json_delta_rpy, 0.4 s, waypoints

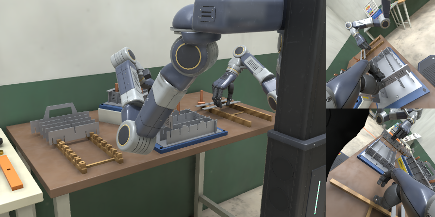R 457 -273 76, -1 0 -100, 1 100 0, 32, tips 15 23 125, 23 70 125, 6 70 125, -10 40 67, -22 39 60. L 413 102 122, -1 -7 -100, 1 100 -7, 0, tips 15 -40 124, 25 -51 126, 5 -52 124, -10 -41 60, -19 -35 61. Base. Camera -590 766 505, 79 -54 -30, -56 -83 0

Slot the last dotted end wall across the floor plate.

{"right": {"position": {"x": 0.0, "y": -0.1, "z": 0.1}, "grip": 0.34, "thumb": {"thumb_x": 0.1, "thumb_y": -0.3, "thumb_z": -0.7}, "index": {"index_x": 0.0, "index_y": 0.2, "index_z": 0.0}, "middle": {"middle_x": 0.0, "middle_y": 0.2, "middle_z": 0.1}, "ring": {"ring_x": -0.9, "ring_y": 0.0, "ring_z": -0.5}, "little": {"little_x": 0.2, "little_y": 0.0, "little_z": 0.1}}, "left": {"position": {"x": -1.2, "y": 1.6, "z": -1.9}, "rotation": {"roll": 1.0, "pitch": 0.4, "yaw": 1.3}, "thumb": {"thumb_x": 5.8, "thumb_y": -37.3, "thumb_z": -22.6}, "index": {"index_x": -7.2, "index_y": 22.5, "index_z": -10.9}, "middle": {"middle_x": -0.9, "middle_y": 16.7, "middle_z": -10.4}, "ring": {"ring_x": -0.2, "ring_y": 0.0, "ring_z": -0.6}, "little": {"little_x": 1.1, "little_y": -0.2, "little_z": 0.4}}, "base": {"forward": -0.2, "left": 0.0, "turn_left": 0.0}}
